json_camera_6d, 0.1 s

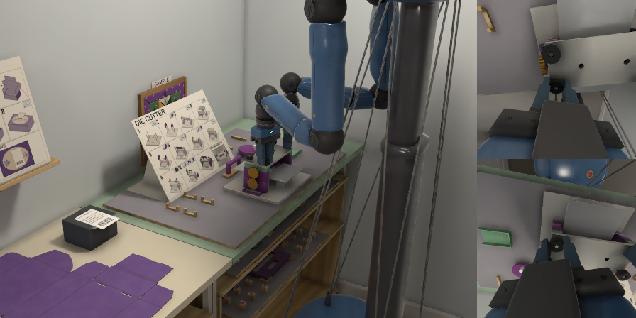R 176 -55 2303, -2 92 40, -19 39 -90, 27. L 89 3 2169, -1 92 39, 75 -25 62, 26. Base. Camera 1001, 1 -92 -39
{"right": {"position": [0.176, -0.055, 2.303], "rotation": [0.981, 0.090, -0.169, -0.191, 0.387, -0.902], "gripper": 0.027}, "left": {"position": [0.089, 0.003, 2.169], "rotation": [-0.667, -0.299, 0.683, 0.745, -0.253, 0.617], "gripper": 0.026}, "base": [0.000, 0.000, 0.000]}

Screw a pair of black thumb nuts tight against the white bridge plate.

{"right": {"position": [0.176, -0.055, 2.303], "rotation": [0.982, 0.086, -0.168, -0.188, 0.388, -0.902], "gripper": 0.000}, "left": {"position": [0.089, 0.002, 2.169], "rotation": [-0.666, -0.299, 0.684, 0.746, -0.252, 0.616], "gripper": 0.000}, "base": [0.000, 0.000, 0.000]}
